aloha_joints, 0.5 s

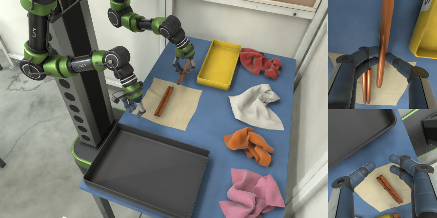R joints -9 -31 141 -22 -77 -146, 316 -223 97, 0 0 -100, -90 44 0, 25, tips 0 -21 145, 12 21 147, -12 21 147. L joints -22 -15 124 -17 -71 -155, 408 121 61, 2 1 -100, 100 4 2, 9, tips 0 13 144, 12 -13 146, -12 -13 146. Torso joints 638. Base. Camera 672 -813 892, -24 61 -75, 93 37 0
[-0.390, -0.267, 2.167, -0.298, -1.247, -2.712, 0.07, 0.000, 0.013, 0.144, 0.012, -0.013, 0.146, -0.012, -0.013, 0.146, -0.160, -0.538, 2.462, -0.385, -1.341, -2.556, 0.20, 0.000, -0.021, 0.145, 0.012, 0.021, 0.147, -0.012, 0.021, 0.147, 0.638, 0.000, 0.000, 0.000]

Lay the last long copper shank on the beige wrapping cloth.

[-0.630, -0.200, 2.104, -0.425, -1.333, -2.505, 0.00, 0.000, -0.005, 0.135, 0.012, 0.004, 0.138, -0.012, 0.004, 0.138, -0.159, -0.539, 2.462, -0.385, -1.340, -2.556, 0.20, 0.000, -0.021, 0.145, 0.012, 0.021, 0.147, -0.012, 0.021, 0.147, 0.638, 0.000, 0.000, 0.000]
